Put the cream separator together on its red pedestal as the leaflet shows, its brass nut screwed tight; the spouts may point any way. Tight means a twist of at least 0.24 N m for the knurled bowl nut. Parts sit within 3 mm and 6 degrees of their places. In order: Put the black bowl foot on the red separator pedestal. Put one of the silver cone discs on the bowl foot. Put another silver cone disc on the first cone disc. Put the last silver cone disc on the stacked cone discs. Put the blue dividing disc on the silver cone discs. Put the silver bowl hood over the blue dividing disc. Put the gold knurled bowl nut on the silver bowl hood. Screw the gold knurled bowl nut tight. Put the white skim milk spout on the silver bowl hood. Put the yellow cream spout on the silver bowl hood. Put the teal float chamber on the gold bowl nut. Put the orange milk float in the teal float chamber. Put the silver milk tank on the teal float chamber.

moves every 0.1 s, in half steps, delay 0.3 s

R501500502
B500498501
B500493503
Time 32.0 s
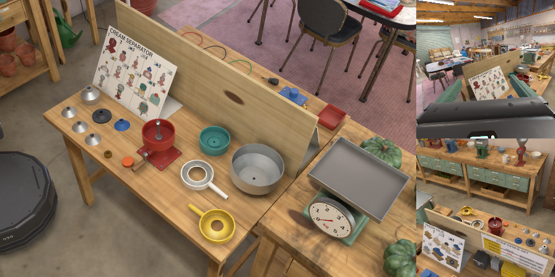C550 R321743602599507515515500401110e256714507

B501487506
B501480509
B502473512
B502466515
B503461518
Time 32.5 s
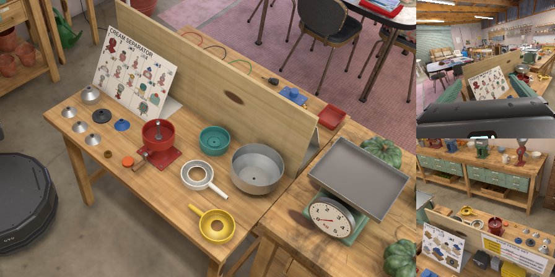C550 R322743600598507516516500401110e258714505

B503455520
B504450523
B504445525
B504441527
B504437528
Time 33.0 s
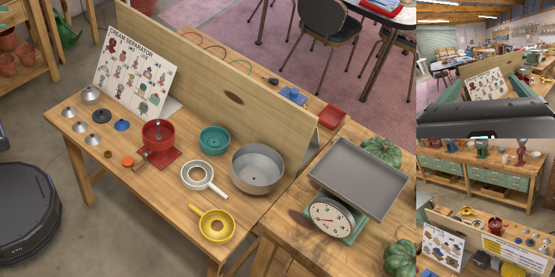C550 R331743585597507523524500403110e275714485

B505434530
B506432531
B506430532
B506428533
B506427533
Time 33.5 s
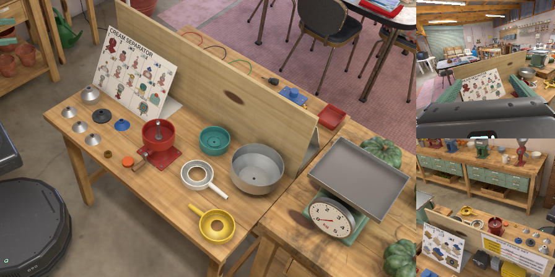C550 R344743567594507533533500406110e295714464

B506427533
B506428533
B506429533
B505431531
B505434530
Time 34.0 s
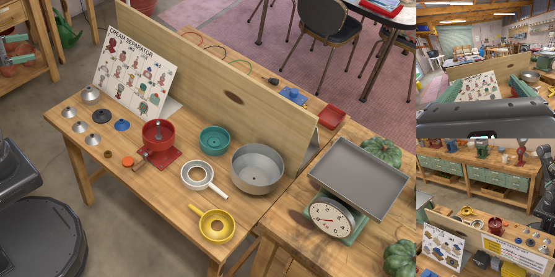C550 R365743543589507545545500411110e334714433

B505437529
B505440527
B504444525
B503449523
B503454521
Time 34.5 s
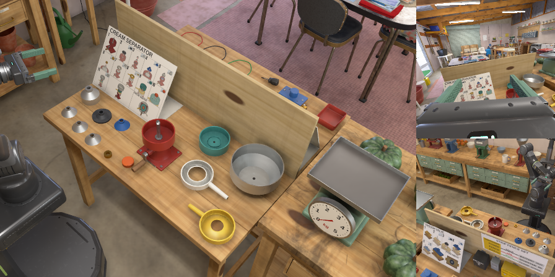C550 R385743527583507555555500417110e367714414

B503460519
B502466516
B502472513
B501478510
B501485507
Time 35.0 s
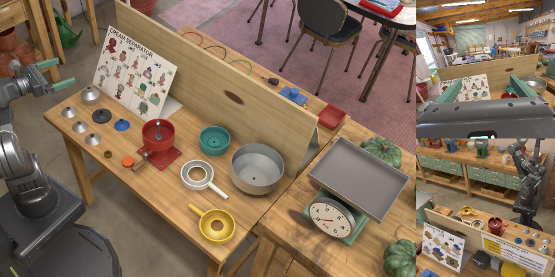C550 R398743517579507561561500421110e386714404

B501492503
hold
hold
hold
hold
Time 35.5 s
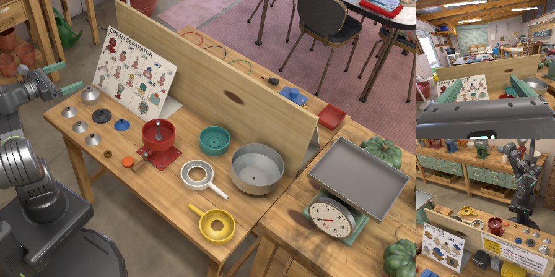C550 R404743514577507563563500422110e396714400

hold
R497508511497500503500
R493518521492498509460
R487532535486496516460
R482542547481496522460
R479550556480496524500
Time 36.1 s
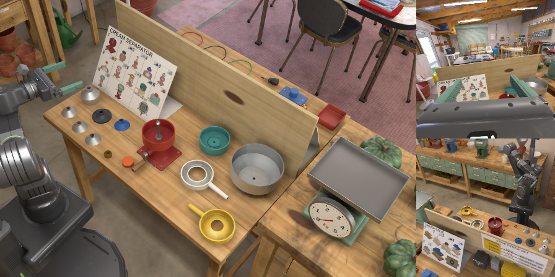C550 R403744515577509563563499422110e396713401

R477554559479496527460
R477554559477494527473
R477554557475494528500
R475554557474494526500
R475554557476494526500
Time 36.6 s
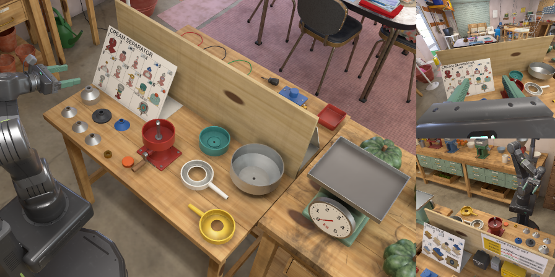C550 R399755527571533562566500424069e389707412

R477556557476494526500
R479558556474494526500
R482566559474494526500
R485576563476496526500
R493584562479496523500
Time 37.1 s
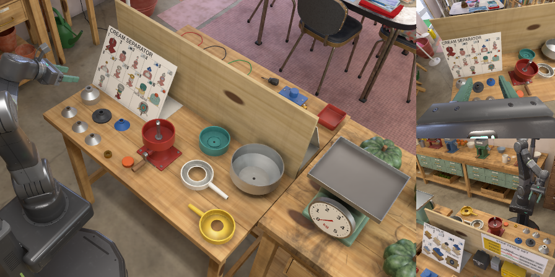C550 R392770542556563554569500428060e379700429

R502586558482496518500
R509588552487496512500
R514588548491498511500
R521590544492498509500
R527590542495498505500
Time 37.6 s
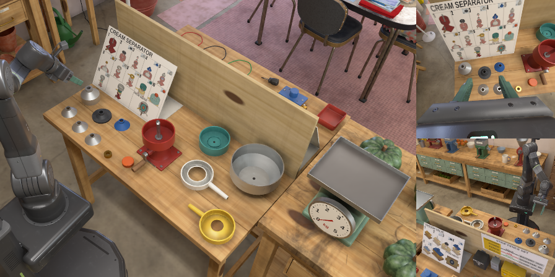C550 R390791559539583540572500431060e370697456

R530590539
R531586535500500500500
R527572528
R522554519
R513534511
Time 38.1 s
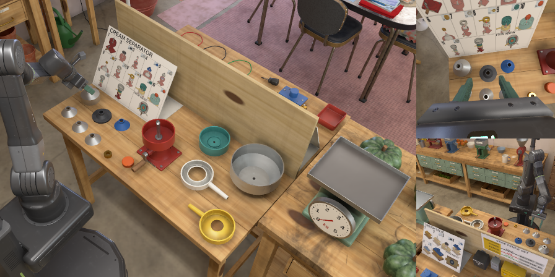C550 R395816571532588535573500432060e369703484

R508518506
R502506501
R502500499
hold
hold
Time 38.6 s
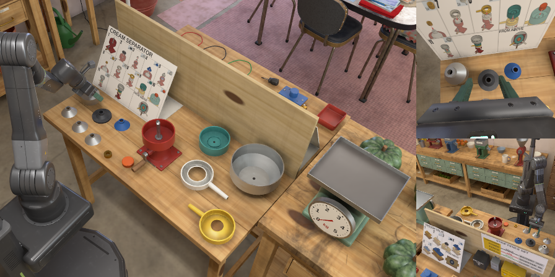C550 R400830577532588535573500432060e371708499

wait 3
R499498496
hold
R501498498
R501498498
hold
R501500498
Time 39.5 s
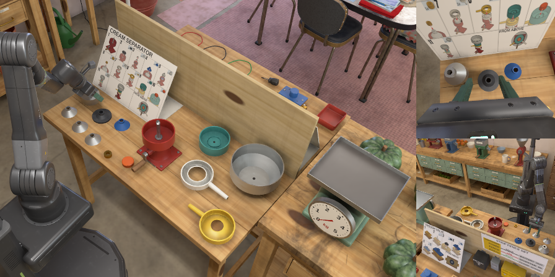C550 R401830577533588535573500432060e371708499

R506510500500502500500
R513522501
R515542500500502500500
R512560499
R506562500500502500500
R502552499
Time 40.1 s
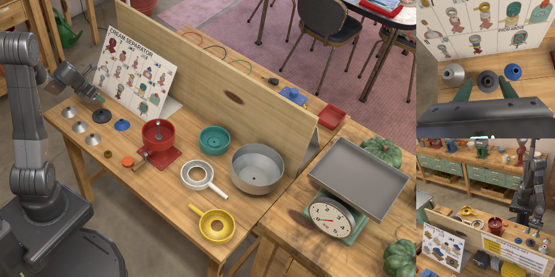C550 R403835577533588534572500431060e372711503

R499536498
R501520496
R501508496
hold
hold
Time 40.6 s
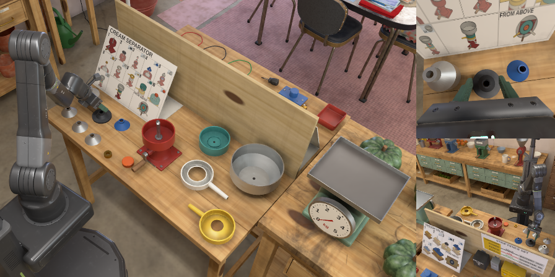C550 R403847577534588534572499430060e376717513

R500498500
hold
R499498498
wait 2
R499510498502500499484
R499520498
R499526498
R499524498
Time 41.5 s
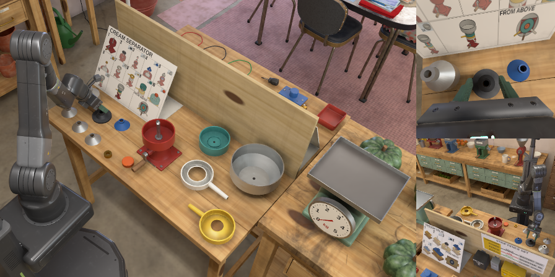C550 R403848577533588534572500430060e376717513

R499520498
R499514496
R499506498
hold
hold
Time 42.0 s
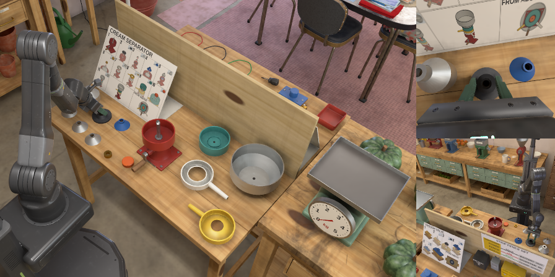C550 R403854577534588534572500430044e379721518

R501498498500500500470
hold
R499500498
hold
hold
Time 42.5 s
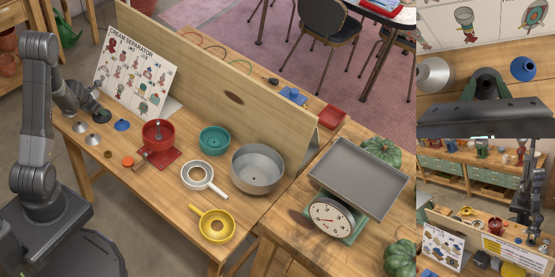C550 R403855577534588534572500430044e380721519

hold
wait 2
R501484498
R503464497
R509436493502502499500
R515418487502506499500
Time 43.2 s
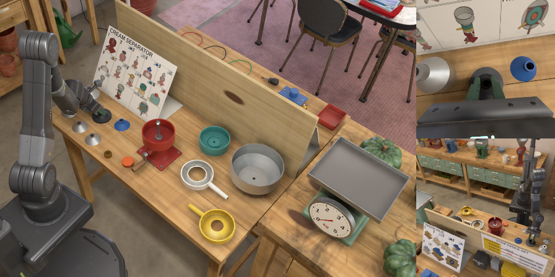C550 R403855577534588534572500430025e380722519

R527410478500508500500
R537410469498510501500
R549414461499514498500
R558422454499518498500
R567432450500520500500
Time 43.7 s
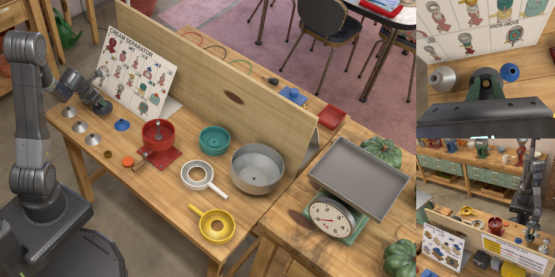C550 R409834573535588533568501427025e375709501

R574438446500522500500
R577446443499522498500
R579450440499522498500
R580454440499524498500
R580454440499524498500
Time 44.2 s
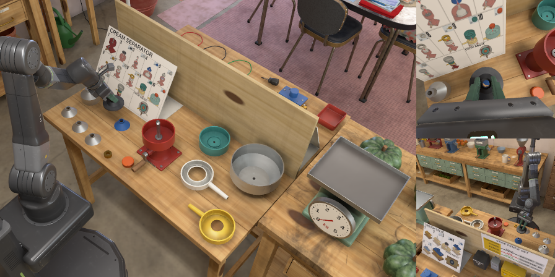C550 R424818561539588527556501417025e377703486

R580456440500524500500
R580456440500524500500
R580456440499524498500
R580458440499524498500
R582462437499524498500
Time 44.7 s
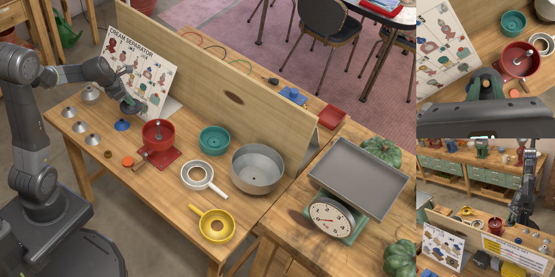C550 R445806545544588518537501407025e380700474

R580468440499524498500
R569482449499520498500
R553496460498516499500
R530506475
R513508488499504498500
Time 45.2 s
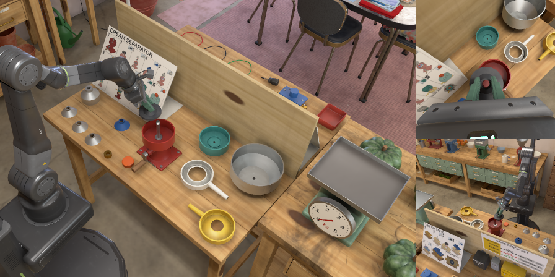C550 R468797528547588508516501401025e383699468

R503506495
R499502498
hold
hold
hold
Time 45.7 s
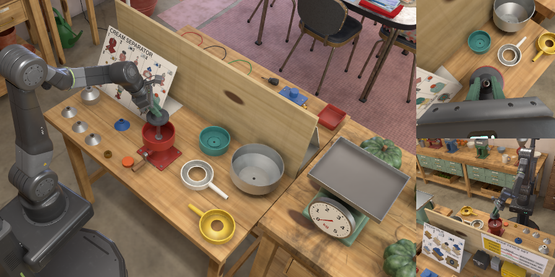C550 R472799525548588506512500401025e385700470

R498508499
R498520499
R500530500
R500532500
R498542499
R498552499
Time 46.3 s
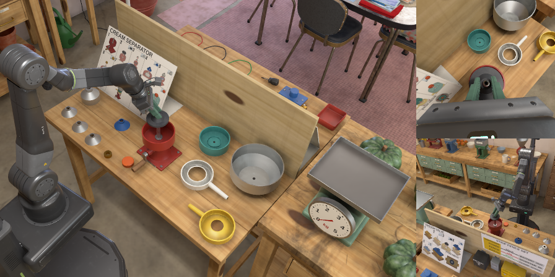C550 R472802525548588506512500401025e386700471

R499564498
R499570498
R498564499
R498550499
R498532499
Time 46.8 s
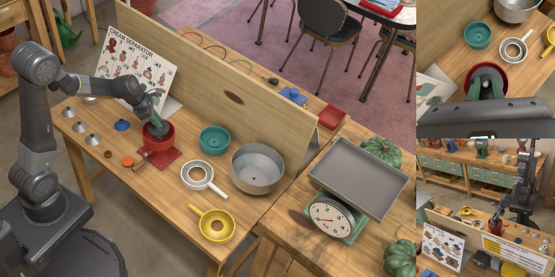C550 R472817525548588505512500401025e392703477

R498518499
hold
hold
hold
R499500498500500500518
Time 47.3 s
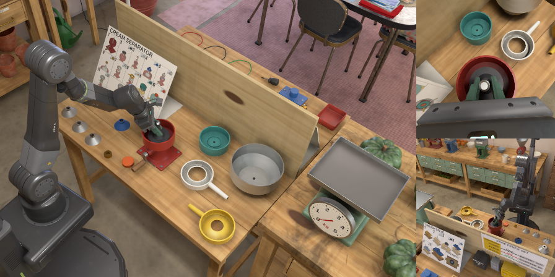C550 R472827525548588506512500401025e398706484

hold
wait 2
R498496499
R498482499
R496464499
R485448498
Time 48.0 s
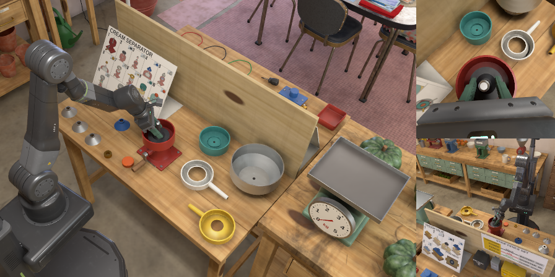C550 R472827525547588506512500401043e399706484

R470438498
R447432505500496500500
R427432513500490500518
R411448523500486500500
R404468534500482500500
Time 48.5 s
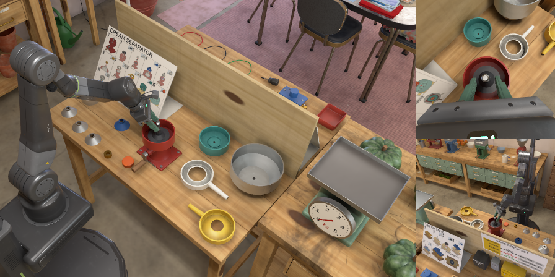C550 R466813526548588506513500401043e388701475

R401492545500478500500
R400512551501474502500
R403528555501472502500
R408538556501472502500
R410544555501474502500
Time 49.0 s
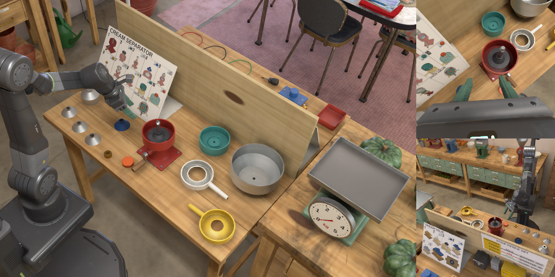C550 R440807536546587515531500405061e376698466

R410546555501474502500
R410546557501472502500
R410546557500472500500
R410546557500472500500
R410546555501472502500
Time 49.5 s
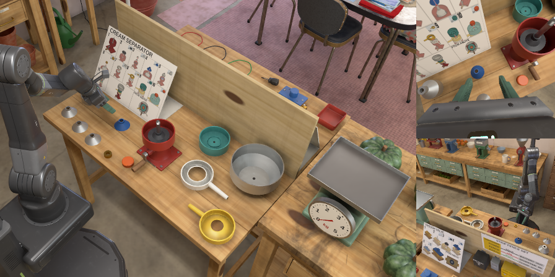C550 R418816549542588525551500414061e374700473

R410548555501472502500
R410548555501472502500
R410548555501472502500
R410548555501472502500
R412550554501472502500
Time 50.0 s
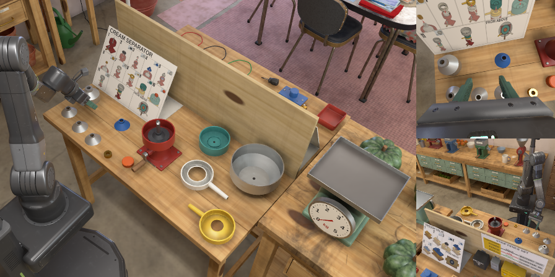C550 R395828564535587534571499429061e369704488

R415550551501474502500
R429546541501478502500
R445540532501482502500
R466530518501488502500
R484520509501494502500
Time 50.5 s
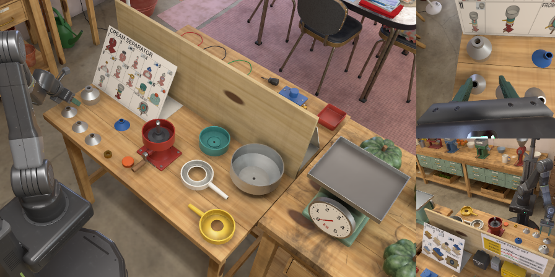C550 R371841579526588541586499448061e361712505

R494508502
hold
hold
hold
hold
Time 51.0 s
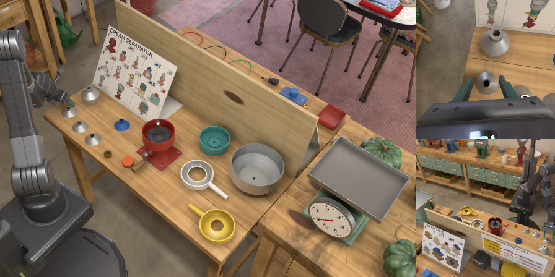C550 R365847583522588543589500455061e357717512

R501510498500500500483
R501522498
R503528497
R503526497
R501520496
R499514498
hold
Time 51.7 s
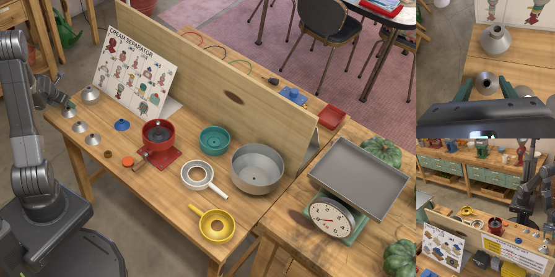C550 R365852582522588543589500455044e359720517

hold
hold
R501498498500500500470
hold
hold
hold
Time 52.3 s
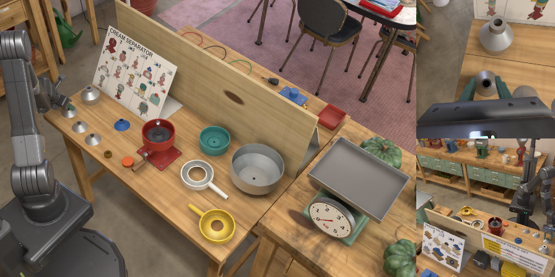C550 R365855582522588543589500455044e359722518

hold
hold
hold
hold
R507484496
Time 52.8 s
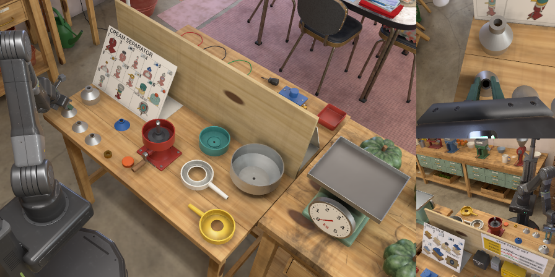C550 R365855582522588542589500455022e359722518

R516464491500504500500
R538446479500510500500
R559438466500516500500
R577438457500520500500
R586442452499522498500
R592446451499524498500
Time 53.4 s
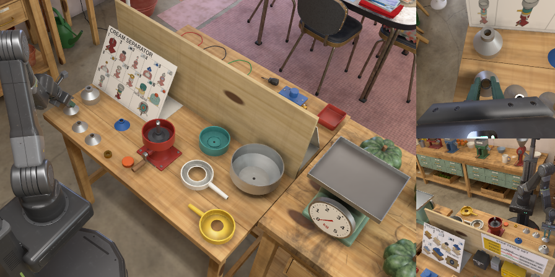C550 R373844579524588541586500449022e361715509

R594450450500526500500
R595452448499526498500
R595454448499526498500
R595454448499526498500
R596452450499526498500
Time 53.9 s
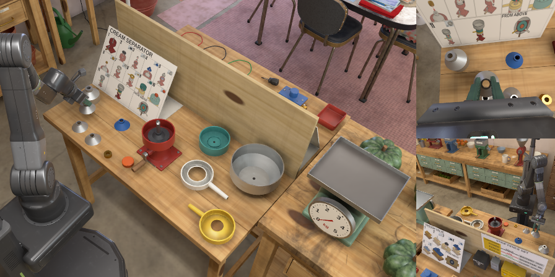C550 R394832567531588536574501433022e368707495

R594452450499526498500
R594452450499526498500
R595454448499526498500
R595452448499526498500
R596452450499526498500
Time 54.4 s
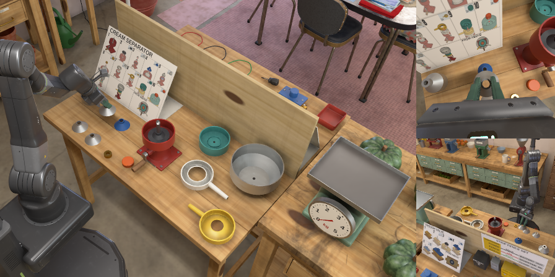C550 R419819554539588527557500418022e375701480

R596452450499524498500
R596454450499524498500
R595456448499526498500
R595460448499528498500
R594464450498526499500
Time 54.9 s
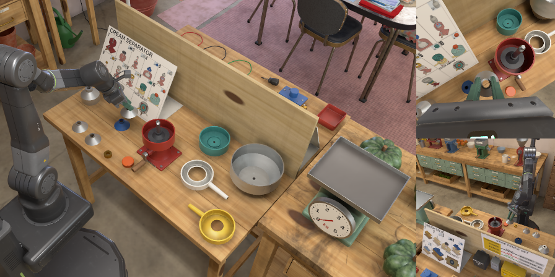C550 R445807540544588518537501407022e378699470

R583476455498522499500
R567492464499518498500
R541504478499512498500
R519510488
R505508496
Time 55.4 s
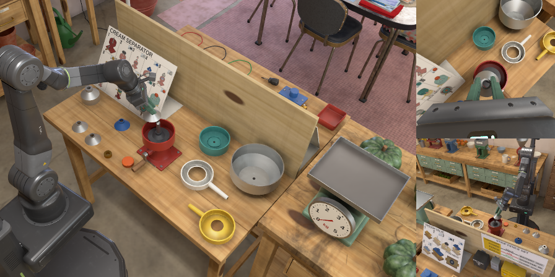C550 R468799527547588508515500401022e383699468

hold
hold
hold
R499498498500502500500
hold
hold
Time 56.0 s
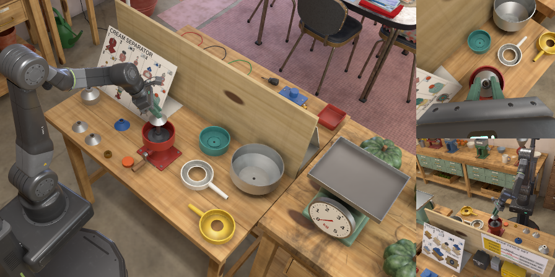C550 R472800525548588506512500401022e386700470

hold
hold
R498500501
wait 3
R498512499
R496526499
R496536501
R498538501
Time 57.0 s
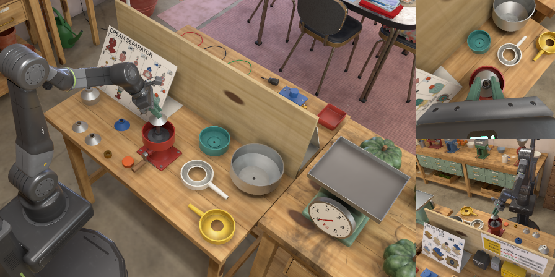C550 R472801525548588505511500401022e387700471

R499536498
R499536498
R498548499
R498556501
R499550498
